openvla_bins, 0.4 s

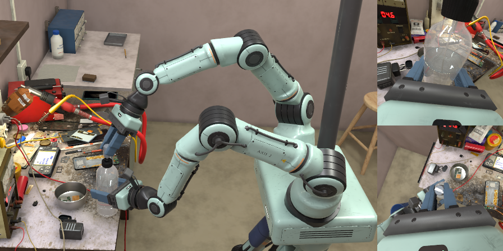R -231 67 1300, -52 84 18, -54 -48 69, 21. L -261 190 1386, -84 -12 54, 53 -41 74, 66. Camera 1758, 8 -85 -53

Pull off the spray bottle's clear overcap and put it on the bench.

123 100 128 128 128 128 1 129 123 125 128 128 128 152
